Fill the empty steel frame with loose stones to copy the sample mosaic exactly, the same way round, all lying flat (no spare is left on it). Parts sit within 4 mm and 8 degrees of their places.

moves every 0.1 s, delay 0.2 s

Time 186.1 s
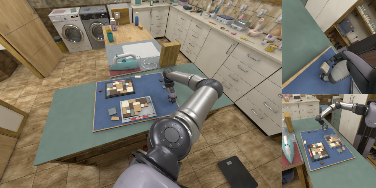C552 R555650353500600500533500406023t512515604i513563605m506537562r492534556e567574313 E443552

hold
Rt500509500i500492500
Rt500502500i500498500
Rt501506499i501493499m500500499r500500499
Rt501510498i501488497m500500497r500500497
Rt501511498i501488497
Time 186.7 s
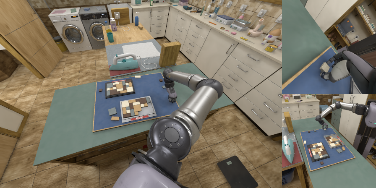C552 R555650353500600500533500406015t513520604i513560605m506537562r492534555e567574313 E443552

Rm500500497
Rt500508498i501492498m500500497r500500498
Rr500500498
R499497499t500509498i501491498m500500497r500500498
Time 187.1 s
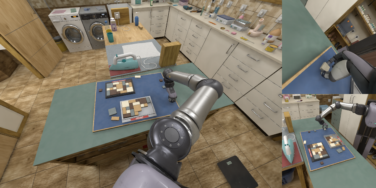C552 R555650353500600500533500406011t513523604i513556604m506537558r492534552e567574313 E443552

R499493499r500500498
R492486497500501499500
R480479493500502500500t501509498m500500498r500500498
R461477486500504500500
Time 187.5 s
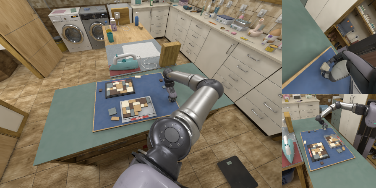C552 R554649353500600500533500406011t513523604i513556604m506537556r492534550e568574312 E443552

R442479479500505500500
R427485473500507500500m500501498r500501499
R418491470500507500500
R422497471500507500500
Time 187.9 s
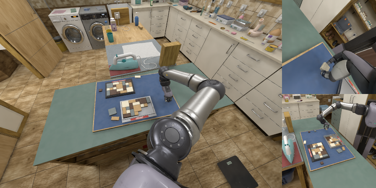C552 R537642347500600500528500404011t513523604i513556604m506537553r492534548e568575312 E443552

R433501474499506500500
R452503481499505500500r500501499
R472502488
hold
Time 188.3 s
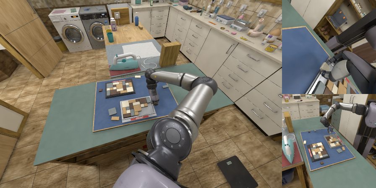C552 R519642341501600500522500402011t513523604i513556604m506538553r492535548e563575318 E443552

hold
hold
hold
R499504500
R499508500
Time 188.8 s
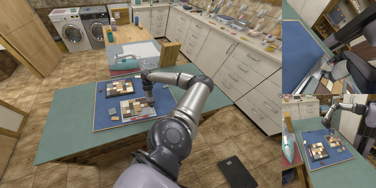C552 R515643339500600500521500402011t513523604i513556604m506538553r492536547e561575319 E443552

R499510500
R499509500
R498506499
R496503498
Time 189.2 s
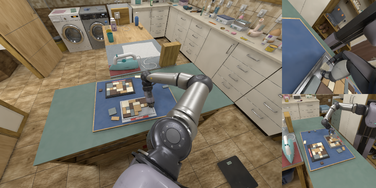C552 R515645340500600500521500402011t513523604i513556604m506538553r492536547e560575320 E443552

R496503498
R497504498
R499505499
R499505500
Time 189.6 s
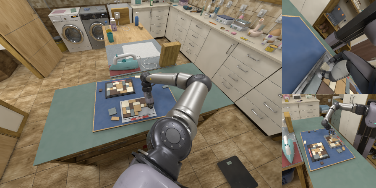C552 R515647339500600500521500402011t514523604i513556604m506538553r492536547e560575320 E443552

hold
Rt499509498r500501500
hold
R499500499
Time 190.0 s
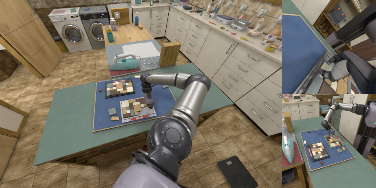C552 R515648339500600500521500402011t514523604i513556604m506538553r492536547e559575321 E443552

hold
hold
Rt499505499i501495499
Rt500501500i500500501
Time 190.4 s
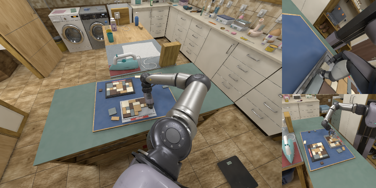C552 R515648339500600500521500402011t514523604i513556604m506538553r492536547e559575321 E443552

Rt500499500i500502500
Rt500497500i500503500
hold
hold
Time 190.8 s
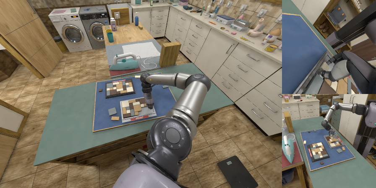C552 R515648339500600500521500402014t514522604i513558605m506538553r492536547e559575321 E443552

Rt500497500m500499504r500499503
Ri500501500m500498506r500499504
R500498499503500501500t499498500m500499507r500499504
R502496498509500502500i500502500m500500505r500499504
R502494497514500503500t499499500m500500504r500499504
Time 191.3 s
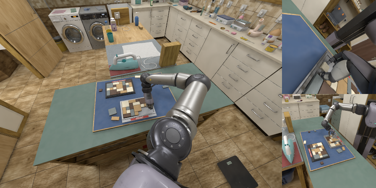C552 R515648339500600500521500402017t513518604i513560605m506536557r492535550e559575320 E443552

R502494497518500504500
R500495500516500503500r500499502
R498497505
R496498510505500501500
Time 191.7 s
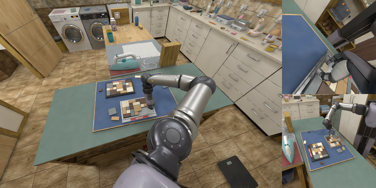C552 R515647339497599516521516403019t513517604i513562605m506536562r492534555e565575315 E443552

R495499513
R495499513
R496499511
R497499508
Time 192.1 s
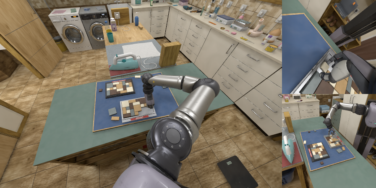C552 R514646342496598520520521404019t513517604i513562605m506536562r492534555e565575316 E443552

R498499505
R499499501
R500498497
R501492494i500497500
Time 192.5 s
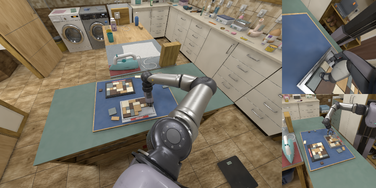C552 R514646345496598520520520404020t513517604i512564605m506536562r492534555e563575317 E443552

R501484494
R501481495
R500485496
hold
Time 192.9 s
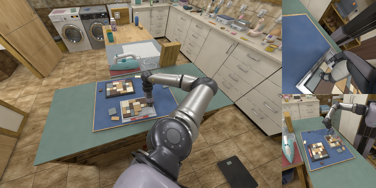C552 R514643344496598520520521404019t513517604i513561605m506536562r492534555e565575315 E443552

hold
hold
hold
R505499512499492500500t500498500i500502500
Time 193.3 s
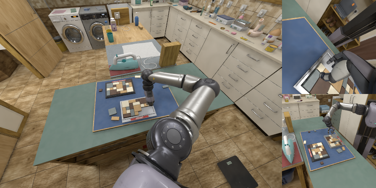C552 R514641343496598520520521404019t513517604i513561605m506536562r492534555e566575315 E443552

R511499527498482499500
R521500548496468498500i500502500
R529500564495457497500
R534501575494449496500
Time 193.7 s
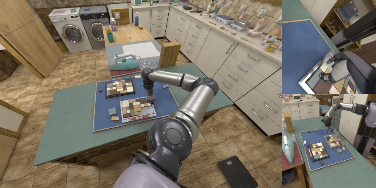C552 R517641350493598518534519408021t512516604i512563605m506536562r492534555e563575317 E443552

R536500580495446495500
R537500581495444493500
R538499582497443492500
R538499582498443491500e464501518
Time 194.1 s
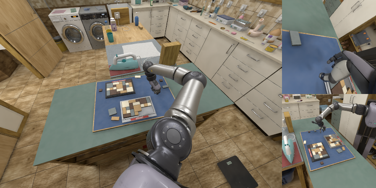C552 R528641373490599507578512438021t512515604i512563605m506536562r492534555e553573325 E443552

R537500580499444491500e466504515
R532504569500451492500e469509512
R526507555501460493500
R517507535501474495500
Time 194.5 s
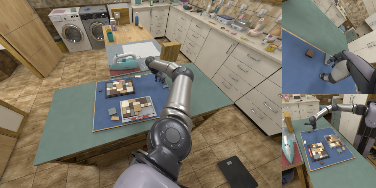C552 R539641397496600500600504491021t512515604i512563605m506536562r492534555e542573331 E443552

hold
hold
hold
hold
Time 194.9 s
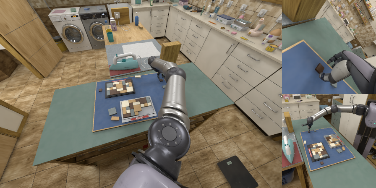C552 R544643406500600499599500513021t512515604i512563605m506536562r492534555e538575332 E443552

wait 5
R500499499
hold
hold
hold
R499507498
R499514498500501500500
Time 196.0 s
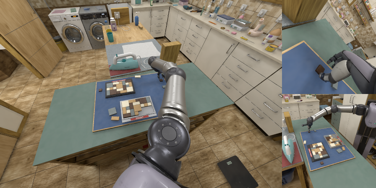C552 R544644406500600500599500514021t512515604i512563605m506536562r492534555e538575332 E443552

R499517498
R499514499
R500509499
R500505499
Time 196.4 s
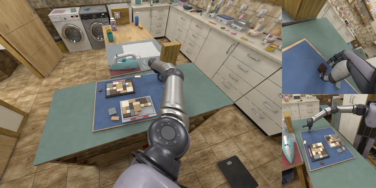C552 R544648406500600500599500513021t512515604i512563605m506536562r492534555e535577333 E443552

hold
hold
R499500499
hold
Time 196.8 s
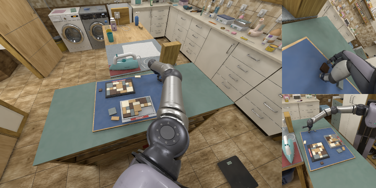C552 R544650406500600500599500513021t512515604i512563605m506536562r492534555e534578333 E443552

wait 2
Rt500508500i500492500
Rt500502500i500498500
Rt501506499i501494499m500500499r500500499
Rt501509498i502489498m500500497r500500497
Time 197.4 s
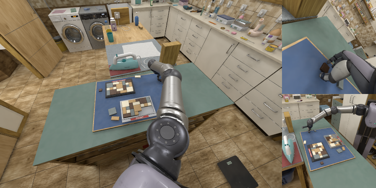C552 R544650406500600500599500513017t513519604i512562605m506536562r492534555e534578333 E443552

Rt501511498i502488498
Rm500500497
Ri500491498m500500497r500500498
Rt500508499r500500498
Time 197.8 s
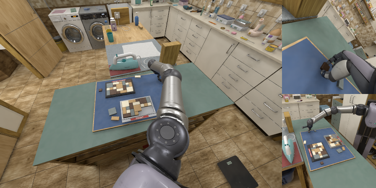C552 R544650406500600500599500513010t513524603i513557605m506536558r492534552e534578333 E443552

R500497499t500508498i501490498m500500497r500500498
R500493498t501509498r500500498
R499486496500503500500m500500497r500500498
R497479491500509500500
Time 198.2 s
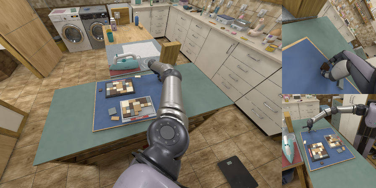C552 R544649406500600500599500513010t513524604i513556605m506536556r492534550e534577333 E443552

R492476484500518500500
R488479476500528500500m500501499r500501499
R484484468500537500500
R481491462500546500500
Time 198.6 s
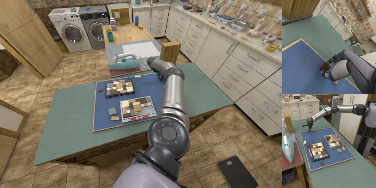C552 R542643403500600500600500498010t513524604i513556605m506536553r492534548e536575332 E443552

R478495457500551500500
R477498454499555500500m500501500r500501499
R477499453499556500500
R477499453499556500500
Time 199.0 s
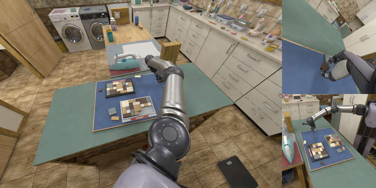C552 R536641391499600501587501450011t513524604i513556605m506537553r492535548e535574333 E443552

R477499453499556500500
R477498453499557500500
R477498453499557500500
R477498453499557501500
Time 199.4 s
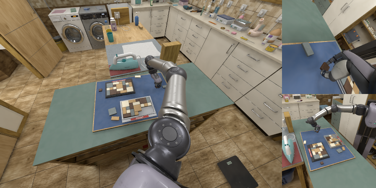C552 R529641377500600501544501410011t513524604i513556605m506538553r492536547e540574331 E443552

R477499452499557501500
R476499452499557501500
R476499452498557501500
R476498452498557501500e549495462
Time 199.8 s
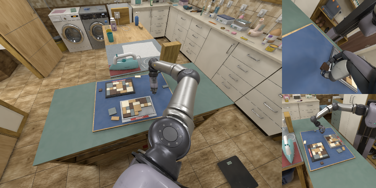C552 R521641361501600502478502402011t513524604i513556605m506538553r492536547e554573324 E443552

R476498453499558501500e548493457
R476498453499558501500e546492453
R476498455500555502500e540489451
R478498458499551502500
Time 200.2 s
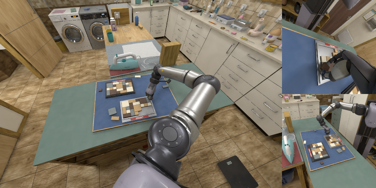C552 R514641347501600501427502432011t513524604i513556605m506538553r492536547e568571312 E443552

R481499464499543502500
R484501472499535502500
R489503481500524501500
R493502489500514501500
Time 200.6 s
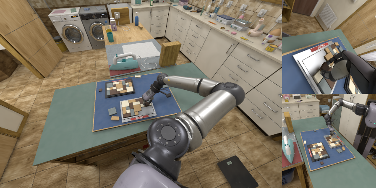C552 R509641338500600500405500468011t513524604i513556605m506538553r492536547e577568300 E443552

hold
R498500498
hold
hold
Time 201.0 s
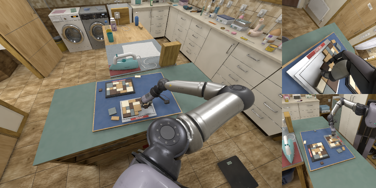C552 R507642335500600500402500479011t513524604i513556605m506538553r492536547e578566297 E443552

hold
hold
R499500500
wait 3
R499505500
R500511500500500499500
R500514500
R500513500
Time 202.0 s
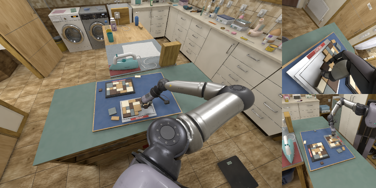C552 R507643335499600500402499479011t513524604i513556605m506538553r492536547e578567298 E443552

R499510500
R499507499
hold
hold
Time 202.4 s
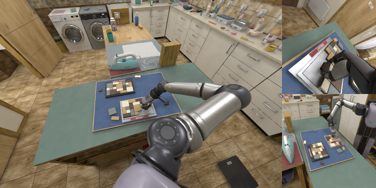C552 R508647335500600500402500479011t513524604i513556605m506538553r492536547e577568299 E443552

hold
hold
Rt500505499i500495499
Rt501500500i500499500
Rt500498500i500502500
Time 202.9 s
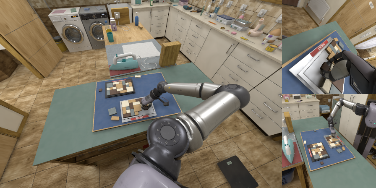C552 R508648335500600500402500479011t513523604i513556605m506538553r492536547e577568299 E443552

Rt500497500i500503500
Rt500497500i500503500
hold
Rt500498500
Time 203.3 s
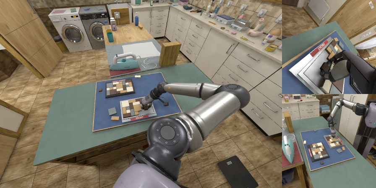C552 R508648335500600500402500479016t513520604i513559605m506538553r492536547e577568299 E443552

hold
R499498498500500503500
R500496496498500508500
R501495495497500514500t500499500m500499503r500499502
R501495496496500517500i500501500m500500505r500499504
R498496498497500516500t500499500m500500505r500498506
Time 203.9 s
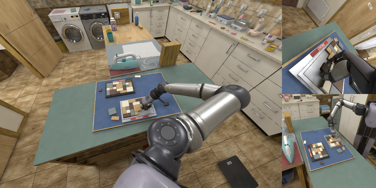C552 R508647334494600499402494479018t513519604i513560605m506538553r492535547e579569297 E443552

R492497499498500511500t500499500m500500505r500499505
R488498500m499499504r500499504
R485499500m499499504r500500503
R485499499
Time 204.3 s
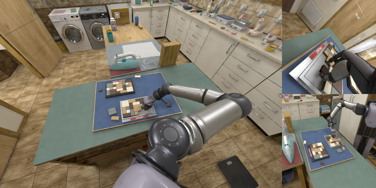C552 R506646334480598496404480480019t513518604i513561605m506537559r492534553e580574294 E443552

R486499499m500500501
R489499499
hold
R497499500
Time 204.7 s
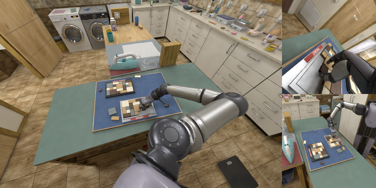C552 R502646334480598496404479480019t513517604i513561605m505536562r492534555e579575296 E443552

R502498500
R505492501
R505484501
R504481501
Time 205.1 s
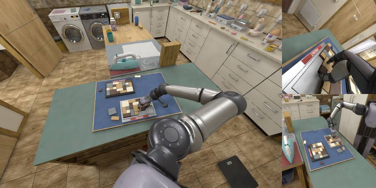C552 R502645334480598496404479480020t513516604i513561605m505537562r492534555e579574296 E443552

R502485500
hold
hold
hold
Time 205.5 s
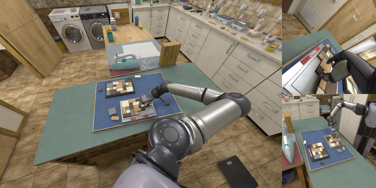C552 R503641334480598496404479480019t513517604i513561605m505537562r492534555e580573294 E443552

hold
R497500508501501499500t500495500i500505500
R496500519503502499500t500487500i500513500
R493500535506504498500t500485500i500514500
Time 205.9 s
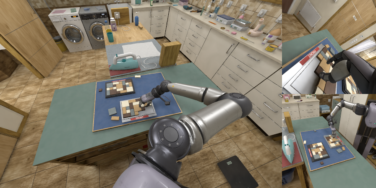C552 R503640335480598496404479480020t513516604i513562605m505537562r492534555e580573294 E443552

R491500550508505498500
R489500564510507497500
R488500575512508496500i500502500
R487500581513508496500
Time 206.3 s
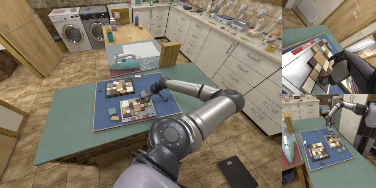C552 R501640351482598505403483484041t513502604i513576605m505537562r492534555e576574301 E443552

R486500584514508495500
R486500585514508495500
R486500585514509495500
R486500585514509495500
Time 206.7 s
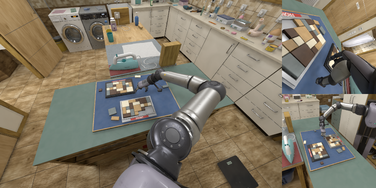C552 R498641374487598518401489489043t513501604i513577605m505537562r492534555e566575314 E443552

R486500584514508494500
R487499579513507494500
R488499572512506494500
R490503558510505495500
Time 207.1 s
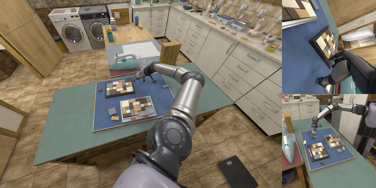C552 R495641400494595531400495497043t513501604i513577605m505537562r492534555e549573327 E443552

R492507544509504497500e446517516
R495508526
hold
hold
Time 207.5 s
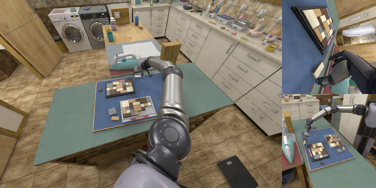C552 R493643416500592540400499501043t513501604i513577605m505537562r492534555e532576334 E443552

hold
hold
hold
hold
hold
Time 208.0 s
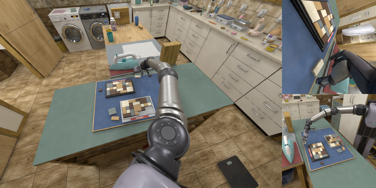C552 R492643418500591541400500501043t513501604i513577605m505537562r492534555e530577334 E443552

hold
R501498497
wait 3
R499499499
hold
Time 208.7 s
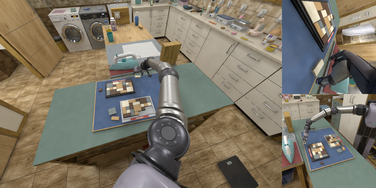C552 R493643417500591541400500501043t513501604i513577605m505537562r492534555e531577334 E443552

hold
R499507498
R499514498500501499500
R499517498
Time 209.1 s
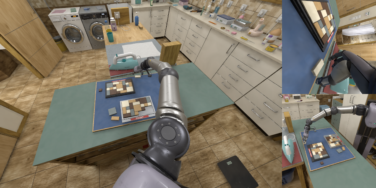C552 R493644417500591541400500502043t513501604i513577605m505537562r492534555e530577334 E443552

R499515498
R500510499
R500506499
hold
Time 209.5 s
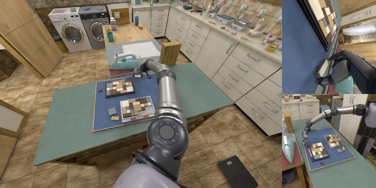C552 R492649417501591541400500502043t513501604i513577605m505537562r492534555e528580334 E443552

hold
hold
hold
hold
Rt500506500i500496500
